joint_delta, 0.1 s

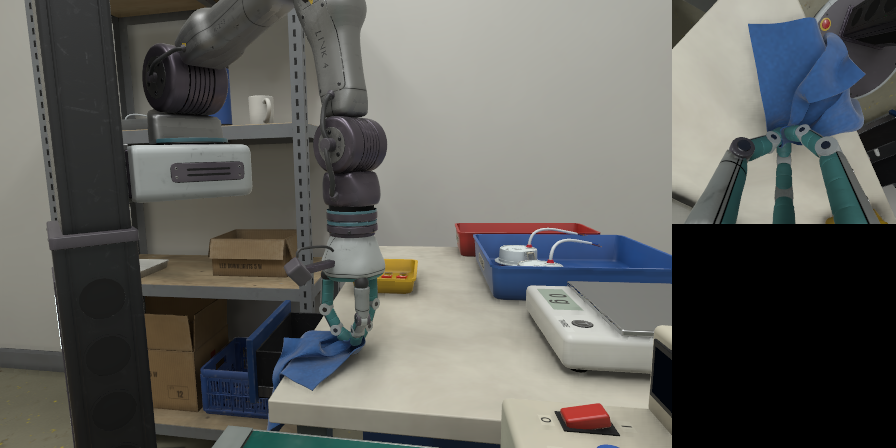R joints 75 64 108 9 -147, 147 -333 774, 0 1 -100, 32 95 1, 0, tips 0 -3 122, 6 4 123, -5 3 122. Torso joints 666. Camera -153 -757 987, 54 83 -14, 83 -55 -3

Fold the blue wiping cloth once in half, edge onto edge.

R497502492506513545t500526478i466481464m533481463
